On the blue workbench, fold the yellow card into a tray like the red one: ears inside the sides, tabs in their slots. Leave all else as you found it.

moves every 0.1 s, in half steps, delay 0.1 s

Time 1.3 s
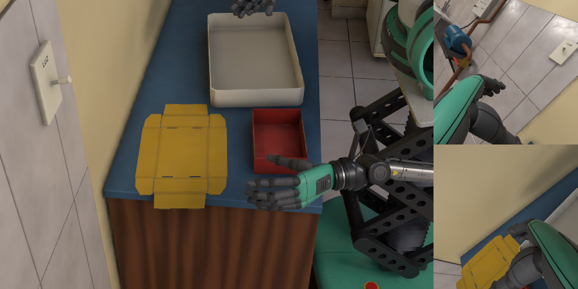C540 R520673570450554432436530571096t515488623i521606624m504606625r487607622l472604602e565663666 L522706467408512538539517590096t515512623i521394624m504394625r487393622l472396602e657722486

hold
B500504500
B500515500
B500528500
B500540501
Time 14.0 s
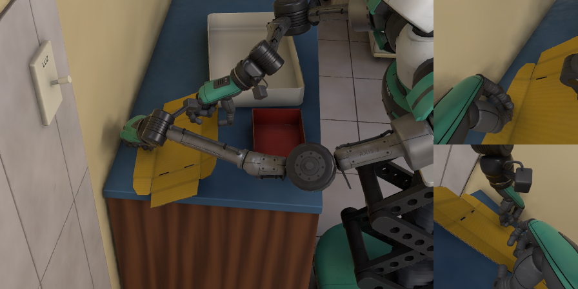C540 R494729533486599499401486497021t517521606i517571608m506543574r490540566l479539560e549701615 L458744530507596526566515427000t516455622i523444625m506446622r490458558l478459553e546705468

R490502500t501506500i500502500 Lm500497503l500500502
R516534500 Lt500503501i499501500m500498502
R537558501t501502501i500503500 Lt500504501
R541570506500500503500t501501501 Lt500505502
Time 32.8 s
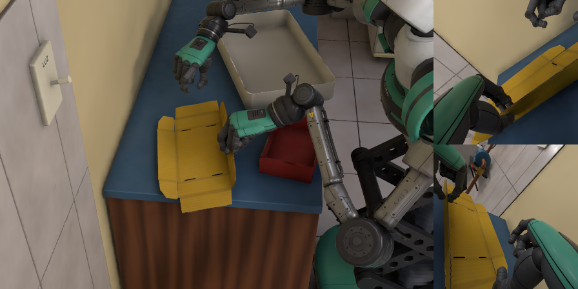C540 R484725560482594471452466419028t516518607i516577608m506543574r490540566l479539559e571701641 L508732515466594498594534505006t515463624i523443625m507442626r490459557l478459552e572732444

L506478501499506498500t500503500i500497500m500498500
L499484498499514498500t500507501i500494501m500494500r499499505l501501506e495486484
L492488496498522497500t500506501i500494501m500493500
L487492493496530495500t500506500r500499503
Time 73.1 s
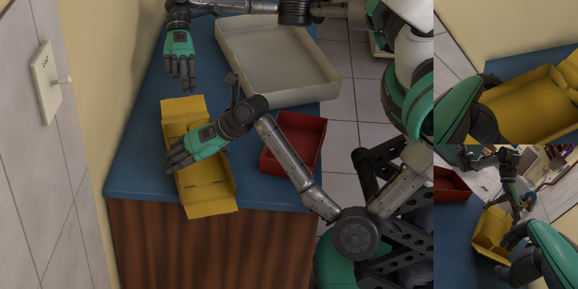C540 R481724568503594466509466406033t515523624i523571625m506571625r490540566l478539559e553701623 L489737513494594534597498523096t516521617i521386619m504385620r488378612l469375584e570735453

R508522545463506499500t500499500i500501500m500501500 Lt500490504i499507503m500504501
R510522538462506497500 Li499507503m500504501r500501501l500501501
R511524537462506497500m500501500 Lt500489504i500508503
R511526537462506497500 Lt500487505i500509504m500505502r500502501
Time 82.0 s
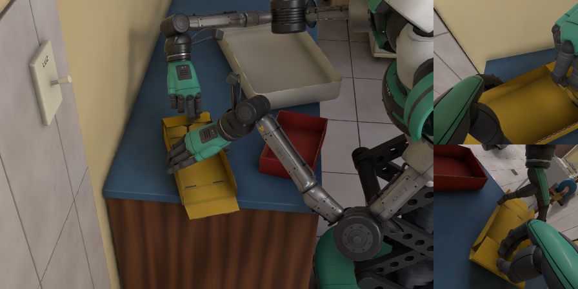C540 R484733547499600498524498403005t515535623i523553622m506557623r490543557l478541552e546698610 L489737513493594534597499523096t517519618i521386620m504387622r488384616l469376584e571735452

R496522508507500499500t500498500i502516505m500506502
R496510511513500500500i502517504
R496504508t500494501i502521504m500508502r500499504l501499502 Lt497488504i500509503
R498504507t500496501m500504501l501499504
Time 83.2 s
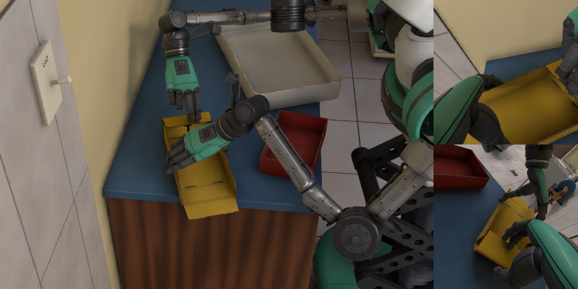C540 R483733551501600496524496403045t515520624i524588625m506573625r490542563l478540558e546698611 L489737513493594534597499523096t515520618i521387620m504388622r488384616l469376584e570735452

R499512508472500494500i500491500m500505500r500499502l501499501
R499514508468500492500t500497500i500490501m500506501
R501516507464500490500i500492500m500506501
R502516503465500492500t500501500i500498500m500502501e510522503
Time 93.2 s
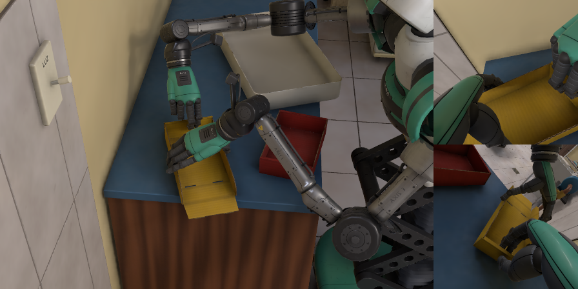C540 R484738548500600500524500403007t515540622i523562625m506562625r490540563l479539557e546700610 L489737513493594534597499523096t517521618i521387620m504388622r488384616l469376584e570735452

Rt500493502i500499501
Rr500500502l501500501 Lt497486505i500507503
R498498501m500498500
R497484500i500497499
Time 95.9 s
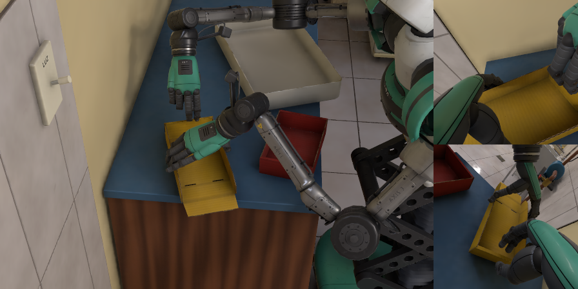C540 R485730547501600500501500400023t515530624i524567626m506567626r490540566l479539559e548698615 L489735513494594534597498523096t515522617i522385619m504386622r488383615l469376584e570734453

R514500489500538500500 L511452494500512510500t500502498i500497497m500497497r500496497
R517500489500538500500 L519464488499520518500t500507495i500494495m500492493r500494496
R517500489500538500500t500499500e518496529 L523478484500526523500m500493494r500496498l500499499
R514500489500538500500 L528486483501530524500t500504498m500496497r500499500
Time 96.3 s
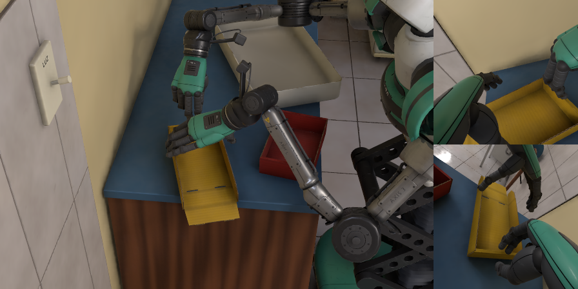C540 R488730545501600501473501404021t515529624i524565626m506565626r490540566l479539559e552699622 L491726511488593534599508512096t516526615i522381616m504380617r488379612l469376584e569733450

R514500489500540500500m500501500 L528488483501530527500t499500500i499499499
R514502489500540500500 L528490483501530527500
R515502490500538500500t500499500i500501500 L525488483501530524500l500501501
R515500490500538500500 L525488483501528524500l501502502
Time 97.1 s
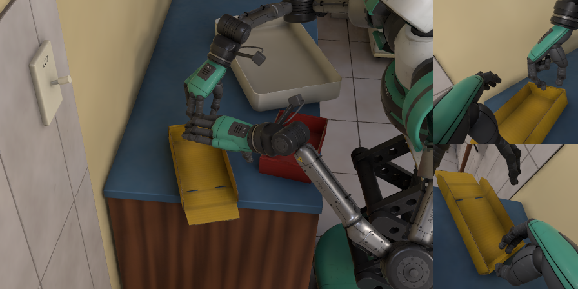C540 R494730541501600501425501434023t515528624i524566626m506566626r490540566l479539559e556699627 L502721505471585544585544470096t515527614i521380615m504379616r488378612l471379588e590734430

R514500489502540499500 L525494483501528524500t500494503i500504502m500503501r500502501l501505505
R515500490500540497500e490496487 L525496483500530526500t500499501i500501501m500501501
R514500489500538500500m500501500 L526496482500530526500t500499500i500501501m500502501r500502501l500503503
R514500489500538500500 L526496482500530526500t500502499i500499500m499500500
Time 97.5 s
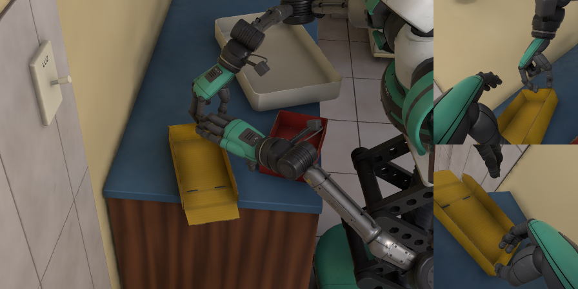C540 R497730539502600500410502457025t515527624i524567626m506567626r490540566l479539559e555699625 L507719502466579550567558453096t515524616i521382616m504381617r488380613l472385594e600728420

R514502492500536500500 L524498481501530524500t500495502i500503501m500503501r500502502l500501501
R509500493500524500500 L522496483501530524500t500499501i500501501m500502501
R503500498 L523494484501528524500t500496502i500502501m500501500
L517496492501518517500t500502500i500499500m500500501
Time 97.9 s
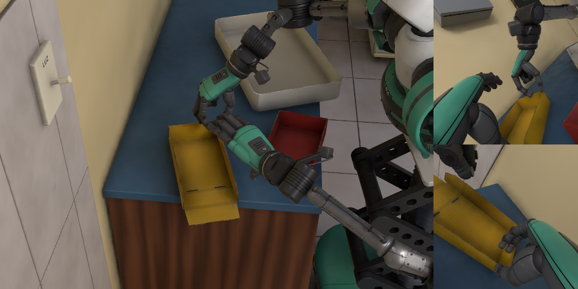C540 R499730537501600500403501477025t515527624i524567626m506567626r490540566l479539559e552700622 L512718498464573558544569442096t515522617i521384617m504383618r488382615l472386595e607723415

Lt500497501i500501500
Lt501491504i500504502m500502501
Lt500501499i500500501m500500501
hold
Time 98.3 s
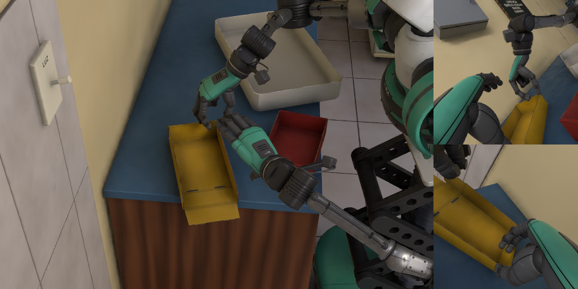C540 R499730537501600500403501477025t515527624i524567626m506567626r490540566l479539559e552700621 L514718498463571560537571440096t515517620i521386619m504384619r488383616l472386595e609726417

Li500498499m500499500
L503498500t500503499
L506498501
hold
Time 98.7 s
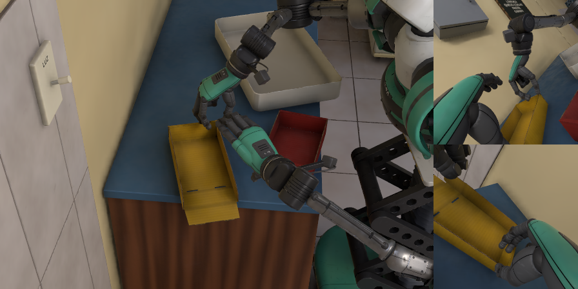C540 R499730537501600500403501477025t515527624i524567626m506567626r490540566l479539559e552700621 L514718498463571560537571440096t515522617i521384618m504383619r488383616l472386595e609726417

hold
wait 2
L500498500t500498501i501502501m500501500r499504501
Lt500495503i502506504m501504502r499525503l501513508
Lt501491505i502508505m502507504r501566485l503546510
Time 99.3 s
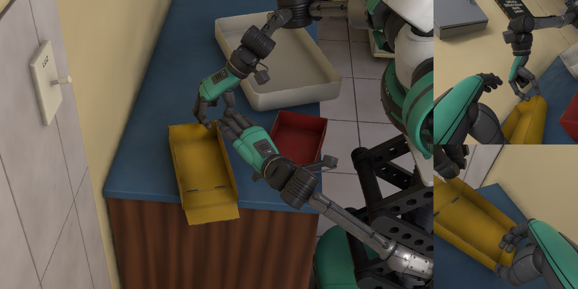C540 R499730537501600500403501477025t515527624i524567626m506567626r490540566l479539559e552700621 L514717498463571560537571440096t515522617i521385618m504384619r487386616l472386596e609726417

Lt502492505i502508505m502509505r502568460l506569487
Lt500494503m501507504r502543454l505556460
Ll503525459
Lr501502490l501505478
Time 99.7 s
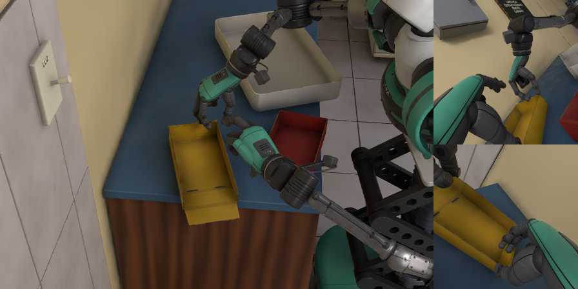C540 R499730537501600500403501477025t515527624i524567626m506567626r490540566l479539559e552700621 L514717498463571560537571440096t516513623i524393624m506393625r489459576l478460575e609726417

Ll500500492
R503502495t500501500i500499500m500499500 Lr500500495l501500496
R513508484502504499500 Lr500500495
R518516478502508499500t500503500i500497500m500496500 Lr500500498
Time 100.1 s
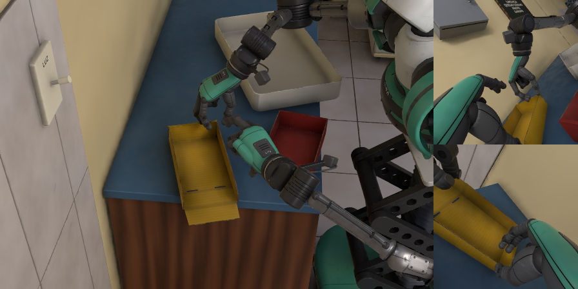C540 R500731536501600500403501477025t515527624i524566626m506567626r490540566l479539559e552700621 L514717498463571560537571440096t515512623i524394624m506394625r490460569l479461560e609726417

R513526484t501505499i499497499m500497499r500500499 Lr500500498
R505532493t501500500i500498500 L500500500t500498501i500502501m500502500
R500532500t500499500i500499500m500499500 L500504503500502500500
R501528502t500505499i500497499m500497499r500500499l500500499 L501508504t500496501i500503501m500504500
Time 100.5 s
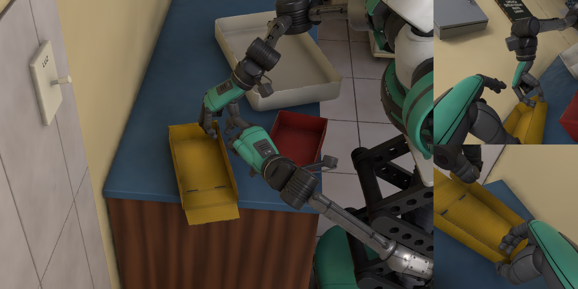C540 R502736534502600501402502480019t516530624i524564625m506564625r490540566l479539559e551702619 L514718498463571560537571440096t515511623i524395625m506395625r490460566l479461560e609726417

R501520502t500502500i500497500m500498500r499500500l500500501 L501508504500502500500t500493502i500501500m500502500
R500512500t500503500i500496500m500496500r500500501l500500501 L499508506t500497501i500501500
R500508500t500502501m500496501r500500501 L499506506500502500500t500498500i500503500
R500506500i500495500m500496500 L499508506t500494501i500504501m500504500l500500499
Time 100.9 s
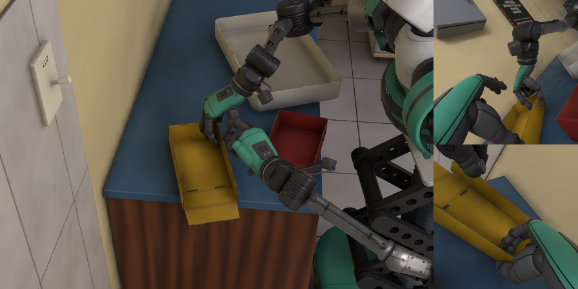C540 R502740534502600501402502480013t515533624i524560625m506560625r490540566l479539560e552704619 L514720499464571561536571439094t515506625i524397625m506397625r490460566l479461560e609727418

R500506500t500503500i500496500m500495500 L500508503500502500500t500499499i500504500l499500500
R500504503t500505500i500495500m500495500 L500508503500502500500t500497499i500505500m500505500l500500501
R498498514i500495500m500495500e503492513 L501508504500502500500t500498499m500505500l500500501
R495492527t499504500i500495500m500495500 L499512506500502500500t500496500i500505500m500505500l501500500
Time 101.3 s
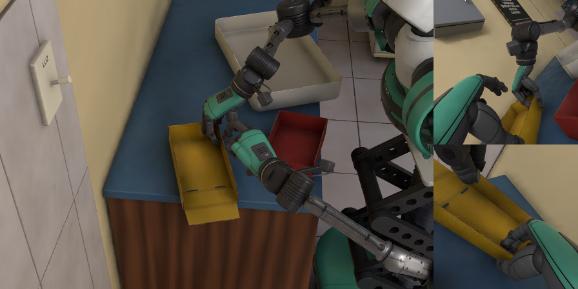C540 R502741534502600501402502480003t516537624i524554625m506554625r490540566l479539560e553705619 L514721500465571562535571439084t515502624i523404625m506402625r490460566l478461560e609728418

R494492535 L498520507t500496500i500501500m500502500
R494500535t500508497i499497498m500497498r500500499l500500499 L495532509t500490501i500504500m500504500r500499499l500500498
R496516521t502517494i498495497m499494496r500500497l500500497 L493550511t500499500i500501500m500502500r500499500l500500499
R499528506t503522490i497492496m499491494l501500497 L484552512t500502500r500500501l500500501
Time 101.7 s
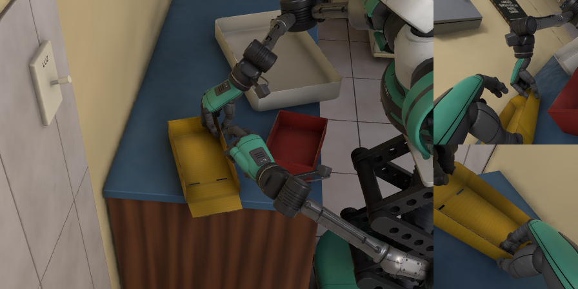C540 R501741541502600501402502480000t515539624i524552625m507552625r490540566l479539559e555703624 L513727502466571562535571438072t515495625i523408625m506407625r490460565l479461559e608730420

R501536502r500500497 L468534515l500500501
R501542502t503520492m499492496r500500497l501501497 L454514516500498500500
R500538503r500500497 L445504511500494500500
Rr500500497l500500498 L442500507500490500500
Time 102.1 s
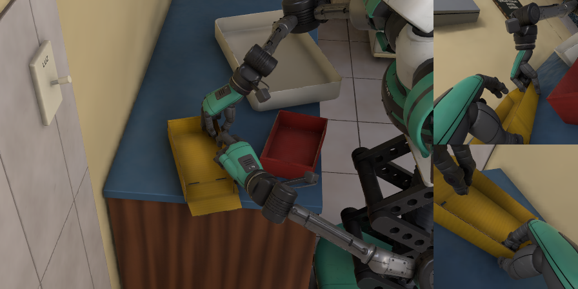C540 R501744541501600500402501480000t515539624i522551624m506551624r490541561l479540555e557705625 L506733504465571562535571439076t515499624i523408625m506408625r490460566l478461560e604735425

Rr500501497l500500498 L446500515500488500500
L453500527499486498500t499500500
Rr500501498l500501498 L465500543499486498500
R501524502 L478498550500488500500
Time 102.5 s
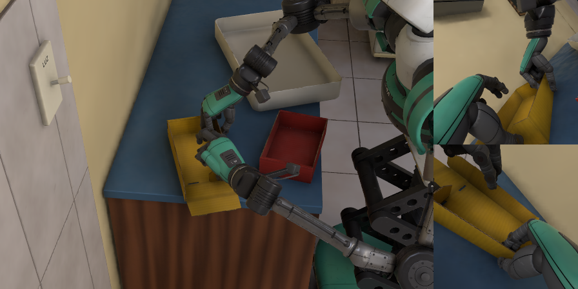C540 R500745541501600500402501480000t515539624i522550624m506551624r490541558l479540553e557705625 L496733508460571558541570442077t515499624i523408625m506408625r490460566l478461560e596735429

Rr499501498 L499500554501488502500
L513500548500488500500
Ri499493497r499501499l500501499 L521500537500492500500t500499500
L519500524
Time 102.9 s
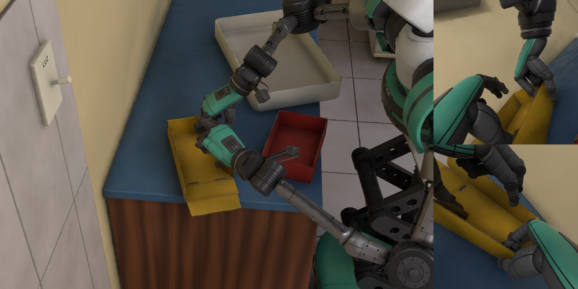C540 R500745541501600500402501480000t514539624i522550624m506551624r490542556l479541552e556705625 L496733519455571555545571446077t514499624i523408625m506408625r490460566l478461560e594737433

L510502513
L496502495500502500500t503500500
L477504465500506500500
L464504435500508500500t503499500m500501500
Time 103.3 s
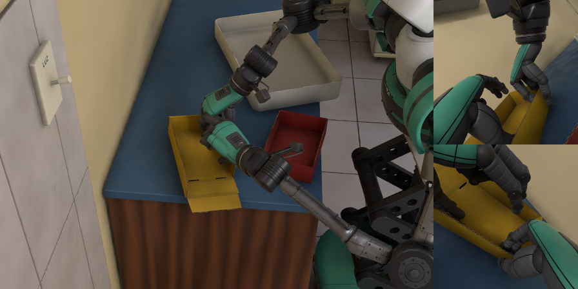C540 R500745541501600500402501480000t514538624i523549624m506550623r490543556l478542551e557705625 L498733519456571555545571445075t514498624i523408625m506408625r490460566l478461560e595738433

L460502420500500500500t501493500i500503500m500504500r500500499l501500499
L463502417500490500500t500487501i500507501m500507500r500500497l501500497
L461504421500482500500t500498500i500502500m500503500r500499500l501500500
L455504424500478500500t499500500i500503500m500503500r500500501l500500501
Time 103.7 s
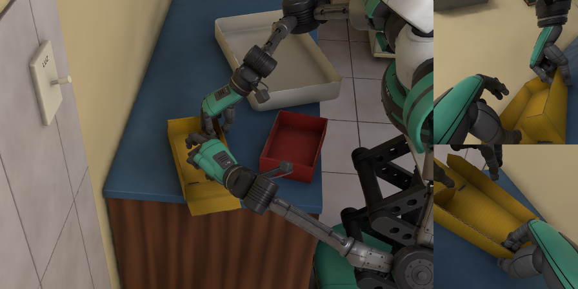C540 R500745541501600500402501480000t514538624i523549624m506550623r490543556l478542551e556705625 L490733503454571554546571446062t515490625i523412626m506413625r490460564l479461558e594733427

L449506428499478498500
L442504436499482498500t500497500i500499500m500502500
L428504457500488500500t500501500i500499500
L428504486t500498500i500501500m500502500
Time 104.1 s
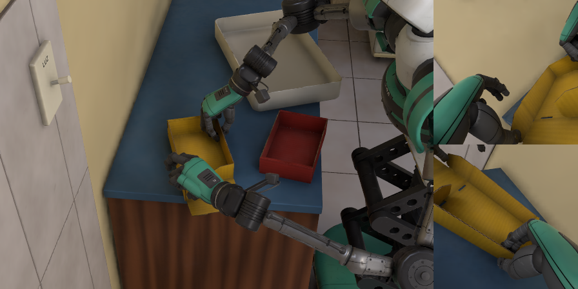C540 R500745541501600500402501480000t514538624i523549624m506550623r490543556l478542551e556705625 L479734488447571547553571453062t515490625i523413626m506415625r490460566l479461559e594732426

L448504521t500501500m501500500
L478504543t500501500
L509502547500502500500m500499500e496498501
L531500536500506500500
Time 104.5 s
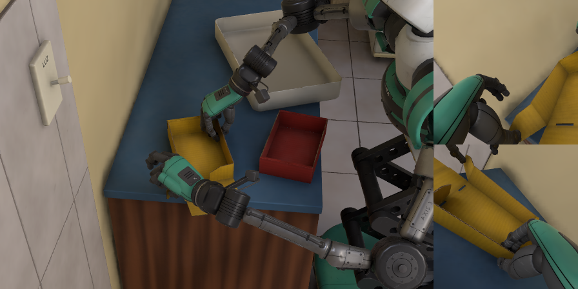C540 R500745541501600500402501480000t514538624i523549624m506550623r490543556l478542551e556705625 L471734493447571547553571454063t515492625i523414626m507415625r490460566l479461559e585733432

L544500529500510500500
L544502529500514500500t501500499
L534502537500518500500t501500500
L523500545500518500500
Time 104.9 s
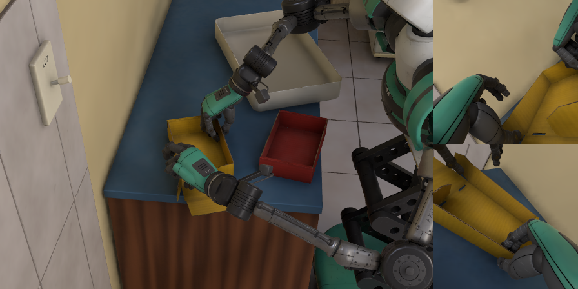C540 R500745541501600500402501480000t514538624i523549624m506550623r490543556l478542551e557705625 L480734500450571551549571449063t515492624i523414626m506415625r490460566l479461559e588733429

L508502552500518500500
L493500552500518500500
L476502547499518498500
L465502540500516497500
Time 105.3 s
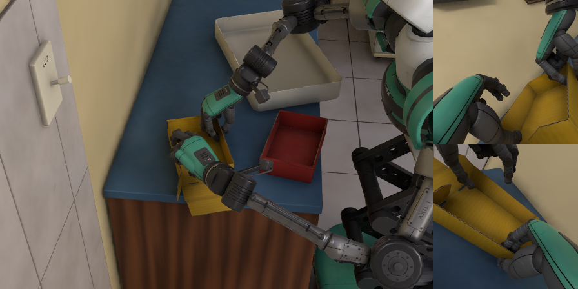C540 R500745541501600500402501480000t514538624i523549624m506550623r490543556l478542551e556705625 L481734510458571557542571443063t515492625i523414626m506415625r490460566l479461559e585734434

L465502527502510499500
L471502515
hold
L499500493500498500500
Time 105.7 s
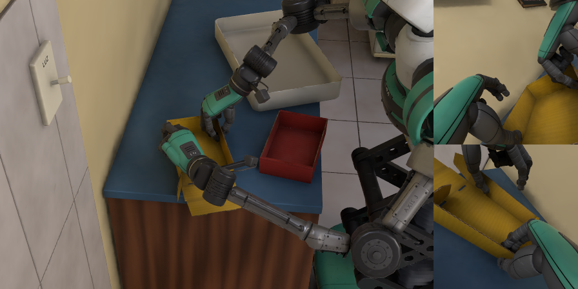C540 R500745541501600500402501480000t514538624i523549624m506550623r490543556l478542551e556705625 L475734515462571560539571441064t516493625i523414626m506415625r490460566l479461559e576734441

L528502470500490500500t499499500
L550502448500486500500t499497500i500502500m500502500
L552500431500500500500i500501500
L542498424501516502500t500501500i500499500m500501500
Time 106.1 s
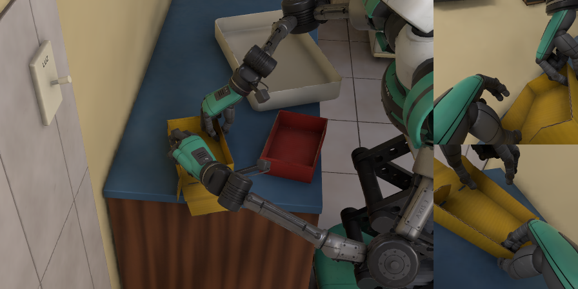C540 R500745541501600500402501480000t514538624i523549624m506550623r490543556l478542551e556705625 L482734508458571557542571443061t515491625i523415626m506416625r490460566l479461559e583734435

L539496423503524500500t500496500i500504500m500503500
L544496424503524500500i500503500m500505500
L549492423504518502500i500504500m500505500e538488467
L552490423504512502500t500496500i500504500m500505500
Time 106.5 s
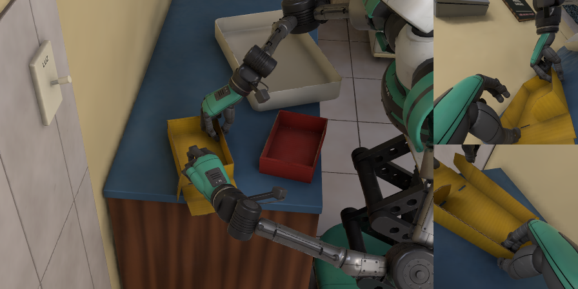C540 R500745541501600500402501480000t514538624i523549624m506550623r490543556l478542551e557705625 L492733492466569564532572439054t515488625i523418626m506420625r490460566l479461559e592733428

L556490425503508500500t500496500i500504500m500504500
L557490427503506500500t500496500i500505500m500505500
L556490425503506500500t500496500i500505500m500504500
L549492433t500496500i500506500
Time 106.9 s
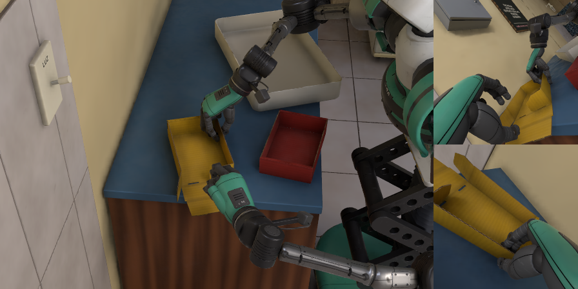C540 R500745541501600500402501480000t514538624i523549624m506550623r490543556l478542551e557705625 L505730477468568567528574439044t516483625i523423626m506426625r490460566l479461559e603731422

L529496462t500499500i500502500
L509498488502502499500t500492499i500505499m500504499r500500499l500500499
Lt499498500i500501500m500501500r500499500l501500500
L496502501r500500501
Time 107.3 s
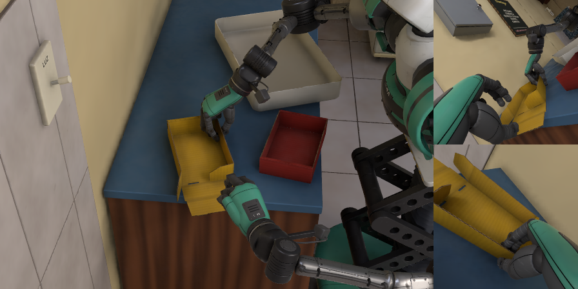C540 R500745541501600500402501480000t514538624i523549624m506550623r490543556l478542551e557705625 L510729470470567568527574439034t516478624i523429625m506429625r490460566l478461559e610729419

Lr500500501l500500501
Lm500499500
L494502499
hold
L494502499
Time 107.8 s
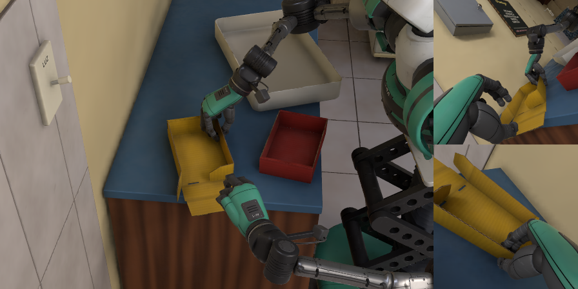C540 R500745541501600500402501480000t514538624i523549624m506550623r490543556l478542551e557705625 L510729470470567568528574439036t515479625i523428626m506428625r490460566l478461560e609729419

hold
hold
L466506512499494498500
L435510521497490500500t500502500i500498500m500498500e455500508
L420512528497488500500t500505500i500495500m500495500
